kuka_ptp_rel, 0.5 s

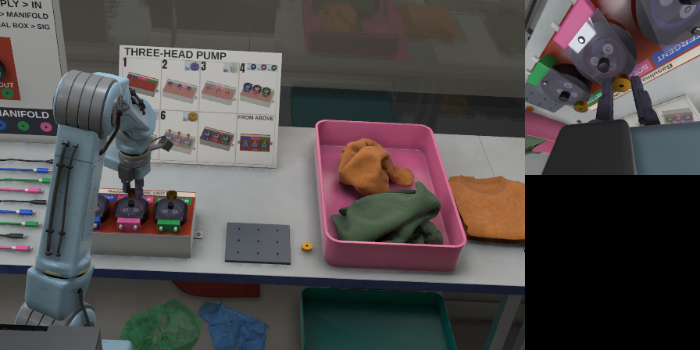R joints 24 20 16 115 -22 53 -170, 480 -84 119, 0 -1 -100, 46 89 0, 24. Torso joints 471. Camera -809 -322 1177, 79 -3 -61, 1 -100 5

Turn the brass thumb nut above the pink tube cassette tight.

PTP_REL {A1 -2.80, A2 -0.45, A3 -3.18, A4 0.44, A5 1.51, A6 -0.26, A7 13.32}
GRIP(0.0)
